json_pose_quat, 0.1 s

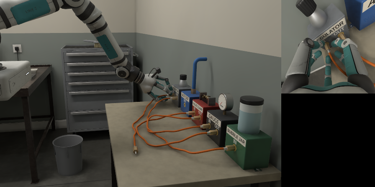R 772 307 52, 85 -2 -52, -52 0 -85, 41, tips 0 -28 147, 27 -9 147, 16 23 147, -17 23 147, -27 -9 147. Base. Camera 410 -897 384, 18 95 -26, 98 -19 0
{"arm": {"position": [0.772, 0.307, 0.052], "rotation": [0.342, -0.613, 0.620, -0.352], "gripper": 0.041, "thumb": [0.000, -0.028, 0.147], "index": [0.027, -0.009, 0.147], "middle": [0.016, 0.023, 0.147], "ring": [-0.017, 0.023, 0.147], "little": [-0.027, -0.009, 0.147]}, "base": [0.000, 0.000, 0.000]}

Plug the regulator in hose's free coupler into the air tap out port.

{"arm": {"position": [0.746, 0.302, 0.072], "rotation": [0.327, -0.638, 0.600, -0.354], "gripper": 0.039, "thumb": [0.000, -0.027, 0.147], "index": [0.026, -0.008, 0.146], "ring": [-0.016, 0.022, 0.147], "little": [-0.026, -0.008, 0.146]}}
